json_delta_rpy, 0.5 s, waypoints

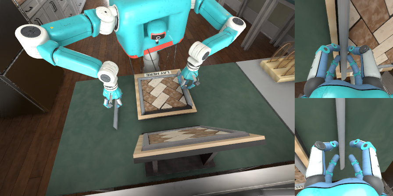R 335 -398 56, -5 -13 -99, -92 -38 10, 42, tips 0 -28 123, 27 0 123, 0 28 124, -27 0 123. L 418 -8 60, -4 -14 -99, 42 -90 10, 25, tips 0 18 122, 20 0 123, 0 -20 122, -19 0 122. Base. Camera 780 -395 629, -54 23 -81, 46 89 -5

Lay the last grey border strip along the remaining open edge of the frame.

{"right": {"position": {"x": 0.9, "y": 1.8, "z": -26.0}, "rotation": {"roll": 0.3, "pitch": 0.1, "yaw": 0.2}, "grip": 0.34, "thumb": {"thumb_x": 0.0, "thumb_y": -0.5, "thumb_z": 0.0}, "index": {"index_x": 0.1, "index_y": 0.0, "index_z": 0.0}, "middle": {"middle_x": 0.0, "middle_y": 0.1, "middle_z": 0.0}, "ring": {"ring_x": -0.1, "ring_y": 0.0, "ring_z": -0.1}}, "left": {"position": {"x": 1.0, "y": 6.3, "z": -10.0}, "grip": 0.08, "thumb": {"thumb_x": 0.0, "thumb_y": -8.1, "thumb_z": -4.0}, "index": {"index_x": -15.9, "index_y": 0.0, "index_z": -8.0}, "middle": {"middle_x": 1.0, "middle_y": 14.9, "middle_z": -7.9}, "ring": {"ring_x": 13.0, "ring_y": 0.0, "ring_z": -6.0}}}
